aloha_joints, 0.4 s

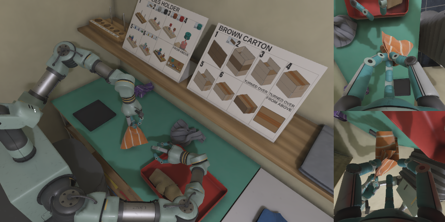R joints 76 47 -92 76 -46 87 -35, 493 -143 125, -26 92 -30, -96 -27 2, 44, tips 0 -30 147, 26 15 147, -26 15 147. L joints 123 14 -113 98 -78 74 -105, 465 -19 231, 3 -20 -98, -92 -39 5, 0, tips 0 8 148, 4 -6 148, -8 -5 148. Torso joints 294. Base. Camera 47 -579 1043, 53 46 -71, 70 -71 6
[2.154, 0.250, -1.974, 1.715, -1.353, 1.285, -1.840, 0.00, 0.000, 0.008, 0.148, 0.004, -0.006, 0.148, -0.008, -0.005, 0.148, 1.329, 0.822, -1.614, 1.318, -0.798, 1.518, -0.608, 0.31, 0.000, -0.030, 0.147, 0.026, 0.015, 0.147, -0.026, 0.015, 0.147, 0.294, 0.000, 0.000, 0.000]

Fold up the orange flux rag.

[2.156, 0.249, -1.973, 1.717, -1.353, 1.285, -1.838, 0.29, 0.000, -0.022, 0.127, -0.028, 0.016, 0.116, 0.027, 0.015, 0.116, 1.350, 0.532, -1.668, 0.888, -0.951, 2.028, -0.992, 0.31, 0.000, -0.029, 0.147, 0.025, 0.015, 0.147, -0.025, 0.015, 0.147, 0.294, 0.000, 0.000, 0.000]
